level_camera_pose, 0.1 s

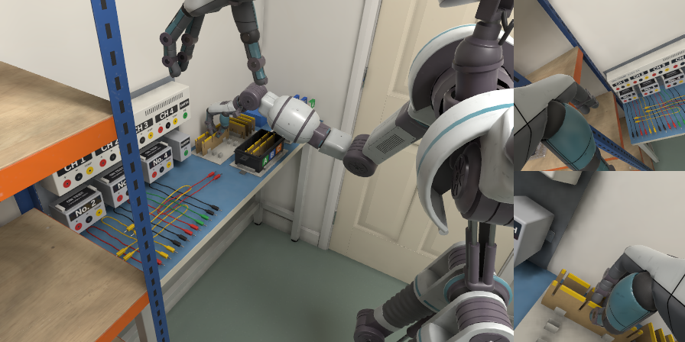R -134 776 1350, -18 98 10, -83 -21 51, 6, tips 22 45 153, 30 71 155, 6 70 155. L -54 234 617, 0 100 0, 96 0 -28, 119, tips 21 14 152, 30 -130 154, 6 -130 154. Base. Camera 1651, 2 58 81, 100 -4 0
R466694588482598510417479551006t500500500i500500500m500500500 L487559404500600500596500472119t500500500i500500500m500500500 B500500500

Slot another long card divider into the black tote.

R466694588482598511417479551000t500504500i500495500m500495500
